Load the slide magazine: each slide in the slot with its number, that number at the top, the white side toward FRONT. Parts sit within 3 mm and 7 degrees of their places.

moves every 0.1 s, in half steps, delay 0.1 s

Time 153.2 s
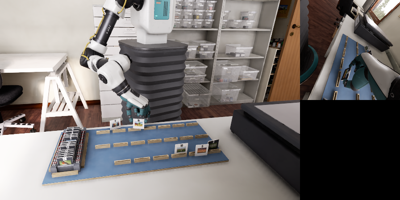C523 R495596430500600500600500493027t515517624i515575625m507543570r490541562l478539556e435551499

R467448472500554500500
R460466466500564500500
R458480465500566500500
R457486463500568500500
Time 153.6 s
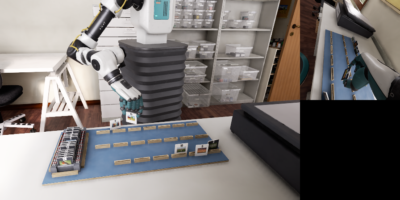C523 R488587424500600500589500455027t515517624i515575625m507543569r490541561l478539556e422542498

R457490463500570500500
R455492461500572500500
R451494457500578502500
R447498456500582502500
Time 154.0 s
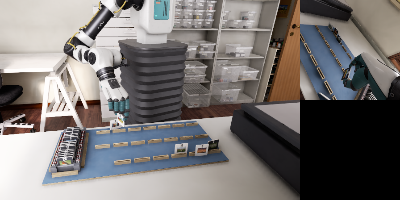C523 R478585416501600500556500417027t515517624i515575625m507543569r490541561l478539556e418539501

R444498454500588502500
R444498452500590502500
R444500450500592502500
R442500450500590502500
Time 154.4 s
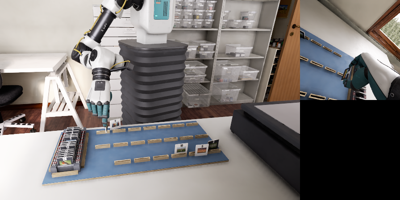C523 R466584406501600500498500400027t515517624i515575625m507543569r490541561l478539556e426545501

R442500450500592502500
R442500452500592502500
R444500452500590502500
R444498452502590502500
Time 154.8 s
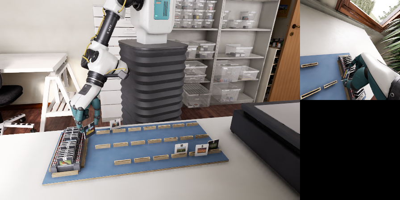C523 R453585396501600500438500422027t515517624i515575625m507543569r490541561l478539556e439551492

R447498456502586502500
R453498461502578502500
R465498472500560502500
R478498482500540500500
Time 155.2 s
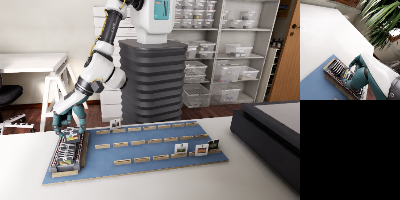C523 R443585386500600500405500468027t515517624i515575625m507543569r490541561l478539556e450549475

R489502493500520500500
R494504501
R499504506
R499502506
